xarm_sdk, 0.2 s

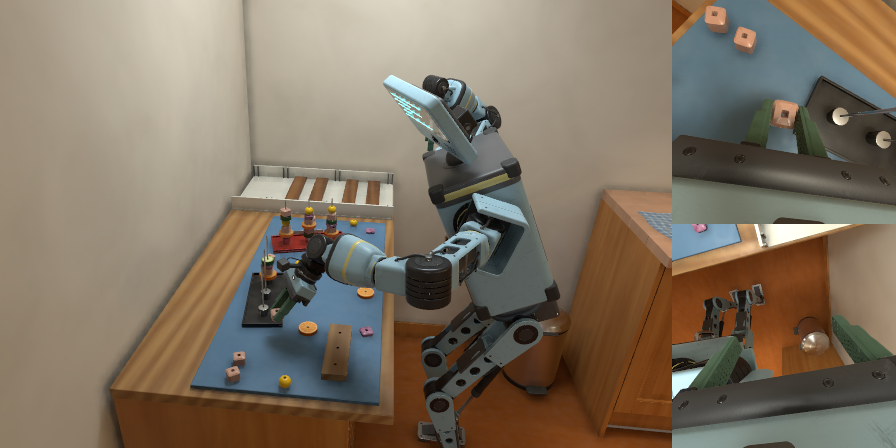R 157 -396 1195, 0 0 -100, 1 -100 0, 110. L 575 406 966, 55 23 -80, 40 -92 1, 28. Base. Camera 338 1461 1761, 8 -89 -45, -99 -10 2
right.set_servo_cartesian([157.1, -395.5, 1195.0, 179.9, -0.1, 0.3])
right.set_gripper_position(850)
left.set_servo_cartesian([575.2, 406.0, 966.2, 179.2, -37.0, 24.2])
left.set_gripper_position(215)
base.move(0.0, 0.0, 0.0)

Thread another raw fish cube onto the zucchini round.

right.set_servo_cartesian([157.4, -395.8, 1195.1, 179.9, -0.1, 0.3])
left.set_servo_cartesian([583.5, 359.5, 993.2, 179.2, -37.0, 21.2])
left.set_gripper_position(195)
base.move(-0.1, 0.0, 0.0)
